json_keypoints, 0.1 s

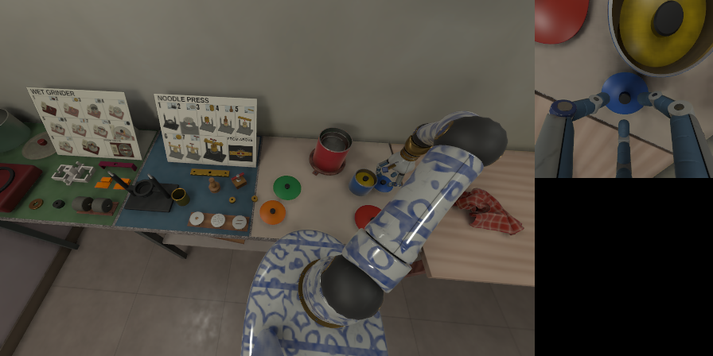R 515 -307 58, -1 0 -100, 100 3 -1, 46, tips 0 -31 146, 27 15 146, -27 16 147. Base. Head 5 58. Camera 9 157 795, 53 5 -85, 9 -100 0
{"arm": {"points": [516.1, -307.1, 177.9, 481.9, -307.9, 58.2, 548.0, -305.9, 57.6], "thumb": [0.0, -31.3, 146.1], "index": [26.7, 15.3, 146.4], "middle": [-26.9, 15.7, 146.7]}, "base": [0.0, 0.0, 0.000], "head": [0.089, 1.011]}

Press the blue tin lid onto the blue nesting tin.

{"arm": {"points": [516.9, -308.1, 165.6, 487.4, -308.7, 45.8, 544.8, -307.0, 45.4], "thumb": [0.0, -27.3, 146.1], "index": [22.7, 13.3, 146.4], "middle": [-22.9, 12.7, 146.7]}}
